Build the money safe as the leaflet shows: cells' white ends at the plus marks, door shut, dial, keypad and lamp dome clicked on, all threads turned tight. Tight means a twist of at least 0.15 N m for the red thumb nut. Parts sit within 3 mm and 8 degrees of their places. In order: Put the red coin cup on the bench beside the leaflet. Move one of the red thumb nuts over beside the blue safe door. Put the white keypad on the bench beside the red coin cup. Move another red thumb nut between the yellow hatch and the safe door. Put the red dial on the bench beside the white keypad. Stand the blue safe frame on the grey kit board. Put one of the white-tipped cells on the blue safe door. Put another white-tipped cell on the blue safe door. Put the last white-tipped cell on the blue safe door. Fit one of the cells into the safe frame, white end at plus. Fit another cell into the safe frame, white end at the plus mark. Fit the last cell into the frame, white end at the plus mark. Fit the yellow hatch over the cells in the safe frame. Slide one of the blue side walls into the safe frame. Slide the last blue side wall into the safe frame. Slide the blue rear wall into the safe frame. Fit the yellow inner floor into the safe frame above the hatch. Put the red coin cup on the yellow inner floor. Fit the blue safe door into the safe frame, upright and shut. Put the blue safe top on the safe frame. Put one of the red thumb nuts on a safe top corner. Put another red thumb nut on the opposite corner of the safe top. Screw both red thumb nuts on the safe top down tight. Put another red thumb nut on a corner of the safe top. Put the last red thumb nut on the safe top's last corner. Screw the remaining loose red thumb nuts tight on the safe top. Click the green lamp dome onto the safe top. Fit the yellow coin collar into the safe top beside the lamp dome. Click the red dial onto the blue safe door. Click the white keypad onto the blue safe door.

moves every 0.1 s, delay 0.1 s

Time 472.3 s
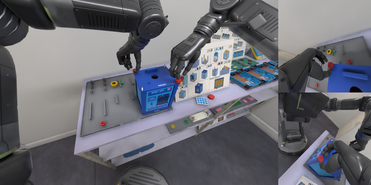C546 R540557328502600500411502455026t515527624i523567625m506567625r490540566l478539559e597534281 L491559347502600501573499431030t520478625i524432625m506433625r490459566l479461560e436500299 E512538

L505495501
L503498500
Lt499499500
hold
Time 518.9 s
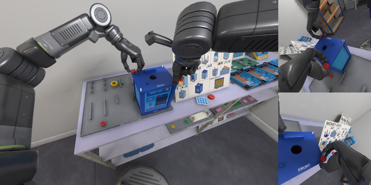C546 R537563328501600501554499584026t515526625i524567626m506567625r490541564l478540558e592504268 L491564348502600500402502521026t515474624i524433625m507432625r490460566l479461559e410536309 E512538

R501497498500484500500r500499501 L501497498500484500500
R501498498499466500500r500499501l501499501 L500498498500466500500
R501499498499453500500e539523485 L500499498500453500500
R501499499500448500500 L501498499500448499500e481476480
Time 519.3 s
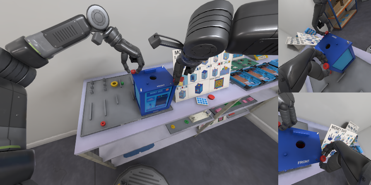C546 R538563328501600500526500597026t515526625i524567626m506567625r490540566l479539560e598506266 L491564348501600501400501491026t515474624i524433625m507432625r490460566l479461559e406533306 E512538

R501499499500453500500 L502498499499453499500e490470482
R501499499500463500500 L501498499499464499500
R501500500500476500500t500505500i500494500m500496500 L500500499500476499500t500496500i500504500m500504500
R500500500501488500500t500506500m500495500 L500500499500488500500t500495500m500505500
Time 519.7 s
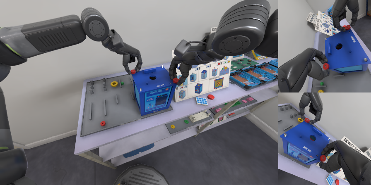C546 R537563328502600500469500595025t515527625i524567626m506567625r490540566l479539560e610516261 L491564348502600501421502439026t515474624i524433625m507432625r490460566l479461559e400524300 E512538

Rt500506500i499494500m500495500 Li500505500m500505500
Rt500501499i499500499m500495500 Lt500501500i500505500m500505500
Rt501511497i499493498m500496498r500500499l500500499 Li500505500m499500500
Rt502523492i498487496m499491496r500500497l500500498 Lt500494499i500501500m500502499
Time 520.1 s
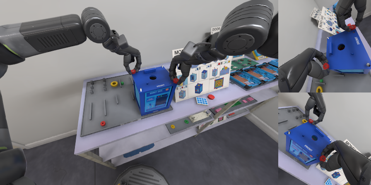C546 R538563328502600501463500593019t515529625i524564626m506562626r490540566l479539560e612518261 L491564348502600501425502433020t515472625i524438626m507437626r490460566l479461559e401522299 E512538

Rt503529489i498484495m499488494l501500497 Lt502480494i499506497m500508496r500500498l500499498
Rt503525491i498487496m499490496r500500497 Lt502473491i498509496m500512495r500500497l501500497
Rt503525491i497486495m500489495r500500497l501500497 Li498510496l501499497
Rr500500497 Lm499512495r500500497l501499497
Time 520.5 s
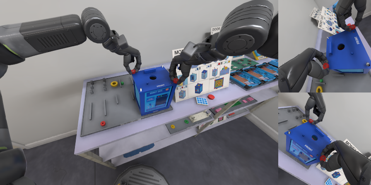C546 R538563328502600501463500593015t514532624i525561626m506562625r490540563l480539557e612518261 L491564348501600501425502433016t515469624i524439625m507437625r490460564l479461557e401522299 E512538

Rt504526490r500500497l500500498 Lr500500497
R500499499500501500500r500500497l500500498 L500499499r500500497l500500498
R500500499t504528489i497485495m499488495l500500498 L500500499500501500500r500500497l500500498
R500500499500501500500i497485494r500501498l500501498
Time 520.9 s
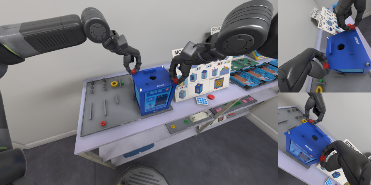C546 R538563328502600501464500593015t514532624i524562626m506562625r490540559l479539554e612518261 L491564348502600501425502434015t515469624i524439625m506437625r490460561l479460554e401522299 E512538

R500501499500504500500t504529488m500488494 L501500499500504500500r500499497l500499498
R501500499500511500500t505529488i497484494m500488494r500501499l500501499 L501500499500510500500
R501500499500516500500t506532486i497483493m500486493r499501499l500501499 L500500499500516500500t503475491i498511497m500512495l500499498
R500500499500519500500t507533485 L500500499500519500500t503472489i498513496m500514494r499499499
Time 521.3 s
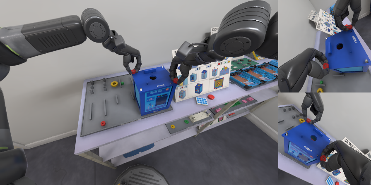C546 R538563328502600501472500596015t513532624i524561625m506562625r490541557l479540552e611517261 L491564348502600501420502440015t516469624i524439625m506437625r490459557l479459552e401524300 E512538

R501500499500520500500m500485493r499501499l500501499 L501500499501520500500t502470487i497515494m500515493l500499499
R501500499500520500500r500501499l500501499e487487504 L501500498501521500500t501469486i497516494m499516493r500499499e503509506
R502500499500520500500 L501500498500521500500t499469486r500499499
R502500499501520500500t512533486r500501499 L501500498500520500500t498469486
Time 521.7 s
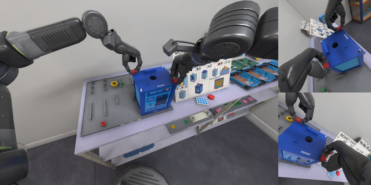C546 R537563328501600501498499600014t509532624i524561625m506562625r490542556l478541551e607513262 L491564348502600501407502464014t520468624i524439625m506438625r490458556l478458551e401528302 E512538

R501500499501520500500 L501500498500520500500
R501500499500520500500t516532486i497484494m499483492 L501500498501520501500t495470487i497516493r500499500
R502500499500520500500e481488506 L501500499500520501500
R502499499500521500500t519533485 L501500498500520501500t492471487i497517493m501513494
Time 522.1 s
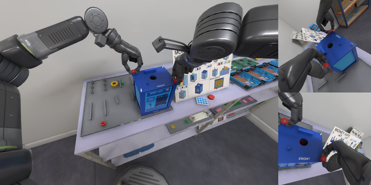C546 R537564328501600501523499597013t506533623i524559625m507563625r490543556l478542551e602509265 L491564348502600501401502489012t523466624i523438625m505440624r490457556l478458551e403531304 E512538

R501499498500520500500 L501500498500520500500e512503508
R501500499500520500500t521533485m497482491 L501500498501520500500t489472487m501512494
R501500499500518500500 L500499498501517500500
R500499499500511500500t523532485i496483493m499485493 L500499499500511501500t488472487i499515494
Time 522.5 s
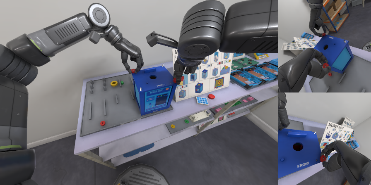C546 R537563328501600501548499588011t505534623i525559625m505560624r490543556l478542551e595504266 L491564348502600501401502515011t524466623i523440625m505440624r490457556l478458551e407532307 E512538

Rt524532485m500487494 Lt486472487
hold
Rt515520493i496490496m500492496 Lt494483494i498508498m500508497
Rt502503500i498498500m501499500 Lt498497499i499500500m500502499
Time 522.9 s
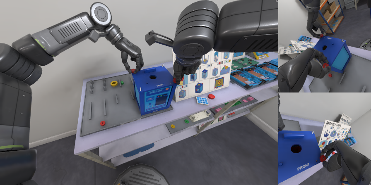C546 R538563327502600501553499585009t505535622i527559625m504559624r490543556l478542551e593504267 L491564348502600501402501521010t524465623i525442624m505439625r490457556l478458551e410533308 E512538

Rt500499500i499501500m501501500 Lt500501500i499498500m500499500
Rt500498500i500502500m500501500 Lt499502500i499498500m501498500
Rt502498500i500503500m500502500 Lt499502500i499498500m501498500
Rt502498500i500502500m500503500 Lt498503500i500498500m500498500
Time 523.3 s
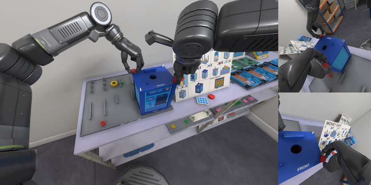C546 R538563327502600501553499585014t503532622i527561625m505561624r490543556l478542551e592504267 L491564347502600501402501521014t526467623i524439625m505437625r490457556l478458551e410533308 E512538

Rt505494501i500506500m500507500r500499502l500499502 L500498499t498504500i500496500m500497500
R500498499t509494502i499506500m500506501r500499503l500499503 Lt499504500i500498500m500497500
Rt509496501i498504500m501503501r500498507l501497504 Lt500502500
Rt506499501i498501500r500499506l501499505 Lt496502501i500499500r500500503l500500502
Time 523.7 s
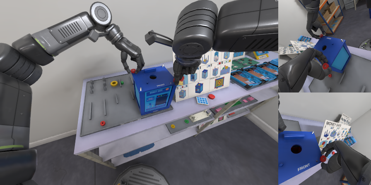C546 R538563327502600501554499584026t510526624i526567625m505568625r490541558l478541553e592504267 L491563347501600501402501522022t524471623i523436625m505434625r490457556l478458551e410533308 E512538

Lt494502501i500498500r500500504l501502505
Rr500500502l500500503 Lt493502501r500501505l501503505
Rr500500502 Lt495501500i500498500m501499500l501502505
Rt501500500r500500502l500500502 Lr500503504l500500503
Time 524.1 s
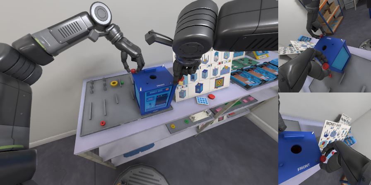C546 R538563327502600501554499584027t514526624i524567625m506567625r490540564l478539558e592503267 L491563347502600501402501522025t518474624i523434625m506433625r490458561l479460556e410533308 E512538

Rr500500502 Lt498500500r500502504l500500502
Ll500500502
R501487497500495500500 L501487500r500500502
R501473496500489500500t500499500i499501500m500501500e509494488 L502473504501500499500t500503500i500497500m500498500
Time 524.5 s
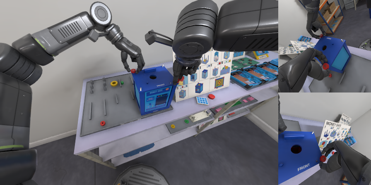C546 R538563327502600501553499585027t515526624i524567625m506567625r490540566l478539559e592503267 L491563347501600501402501522026t515474624i523433625m506432625r490460565l479461559e410533308 E512538

R502471493500481500500e517497484 L509473519502501499500m500497500
R503481491500474500500t500499500i500502500m500502500e525505484 L515485536503501499500t500502500m500498500
R504491490500466500500i500501500e533515484 L520506545501503500500t500502500i500498500m500498500
R504494490500461500500t500499500i500501500e537522484 L520521544500503502500
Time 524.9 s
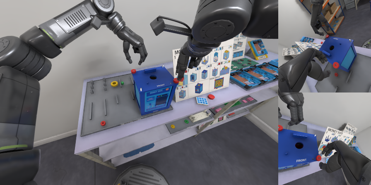C546 R538554326502600501528499596029t515525625i524569625m506569625r490540566l478539559e599503263 L495556358503600503403502523031t515476624i523430625m507430625r490460566l479461559e418530311 E512538

R504495488500458500500i500501500m500501500e535526485 L515535529499503502500
R503494486500458500500t500498500m500501500e531527487 L508541513
R502493486500458500500i500501500m500502500e527527489 L502549504500501501500
R501493487500458500500i500501500e521527494 L500554501
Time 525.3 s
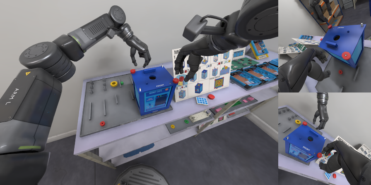C546 R539552321501600501472499596031t515524624i524570625m506570625r490540566l478539559e611512256 L500570368501600501403501526034t515477624i523429625m507429625r490460566l479461559e432535316 E512538

R502494488499458500500i500501500e515525499 L500559502
R503494489499457500500 L501559502499501500500
R503494488500458500500 L502551501
R503495488500457500500 L501541500
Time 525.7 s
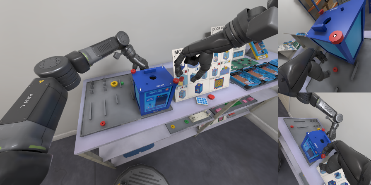C546 R540550317501600501425500566033t514523624i524571625m506571625r490540566l478539559e618522255 L500592369500600500404500527034t515477624i523429625m507429625r490460566l479461559e431546317 E512538

R503494487500457500500 L500525499
R502494488499458500500e492512518 L499512499
R501494487499458500500e488508520 L499504499
R502494488500458500500e485506522
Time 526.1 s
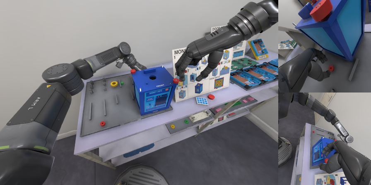C546 R541548312500600501401500516033t514523624i524571625m506571625r490540566l478539559e617529260 L500602369501600500404501527034t515477624i523429625m507429625r490460566l479461559e431553318 E512538

R502495489500462500500e484506522
R501496491500469499500e484502519
R500497493500479499500
R500498496500488499500
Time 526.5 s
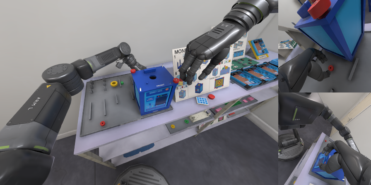C546 R542546308499600501405500469033t514523624i524571625m506571625r490540566l478539559e612531267 L500602369501600500404501527034t515477624i523429625m507429625r490460566l479461559e431553317 E512538

hold
R500499499
hold
R500499498500500500500
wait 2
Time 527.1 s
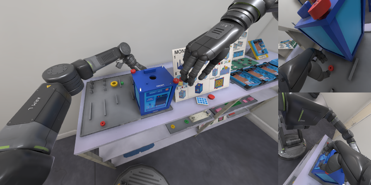C546 R542546308500600500407500462033t514523624i524571625m506571625r490540566l478539559e610531269 L500602369501600500404501527034t515477624i523429625m507429625r490460566l479461559e431553318 E512538

hold
L500510499500500501500
L500521499e504508500
L500526499
L500520499
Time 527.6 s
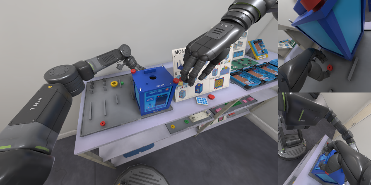C546 R542546308500600500407500462033t514523624i524571625m506571625r490540566l478539559e610531269 L501606369500600500404500527034t515477624i523429625m507429625r490460566l479461559e432554318 E512538

R499498499 L500511498
hold
L499499499
Lt500497500i500501500m500502500
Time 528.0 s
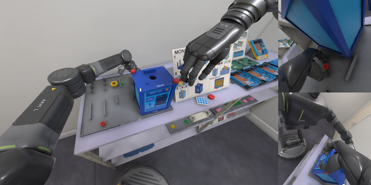C546 R542546308500600500407500462033t514523624i524571625m506571625r490540566l478539559e610531269 L501612369500600500404500527034t515477624i523429625m507429625r490460566l479461559e432557318 E512538

Lt500495500i500503500m500504500
Lt500495500m500504500
Lt500496500i500503500m500504500
Lt500496500i500503500m500504500
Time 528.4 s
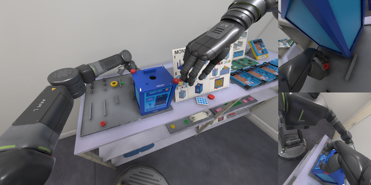C546 R542546308500600500407500462033t514523624i524571625m506571625r490540566l478539559e610531269 L500612369500600500404500527026t515473624i523432625m507433625r490460566l479461559e432557318 E512538

Lt500496500i500503500m500504500
Lt500496500i500503500m500504500
Lt500501500i500503501m500499500
Li500503501m500499500
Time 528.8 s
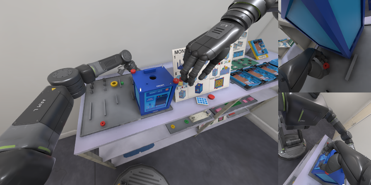C546 R542546308500600500407500462033t514523624i524571625m506571625r490540566l478539559e610531269 L500612369500600500404500527020t515470625i523435625m507436626r490460566l479461559e432557318 E512538

Li500504500
Lt500495499i500501499m500502499
Lt500490498i500502499m500505499r500500498l500500498
Lt500492498m500504499r500500497
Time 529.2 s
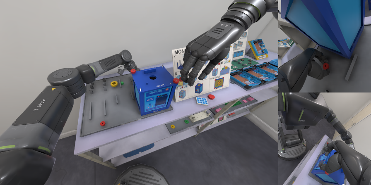C546 R542546308500600500407500462033t514523624i524571625m506571625r490540566l478539559e610531269 L500612369500600500404500527019t515471624i524437625m507435625r490460566l479461559e432557318 E512538

Li499503499l501500497
L500498499t500494498i499504499m499505498r500500497
L500496499t500492498r500500497l501499498
L500493499r500500497l500500498
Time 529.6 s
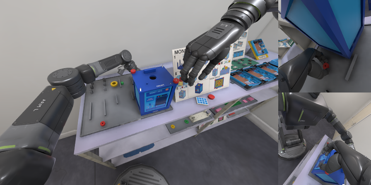C546 R542546308500600500407500462033t514523624i524571625m506571625r490540566l478539559e610531269 L500612369500600500404500527018t515469624i523438625m506436625r490460562l479460556e432557318 E512538

L500486499m500505498r500500497l500500498
L499479499t500491498l500500498
L499473499r500499497l500499498
L500473498i500504499l500499498
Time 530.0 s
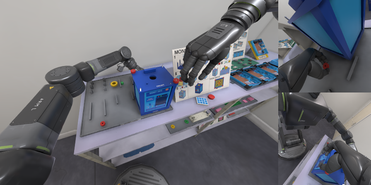C546 R542546308500600500407500462033t514523624i524571625m506571625r490540566l478539559e610531269 L500606369500600500404500527017t515469624i523438625m506436625r490460559l479460554e432555318 E512538

L500479498l500499498
L500488499t500490497m500506498r499499499
Ll500499499
L500498499r499499499
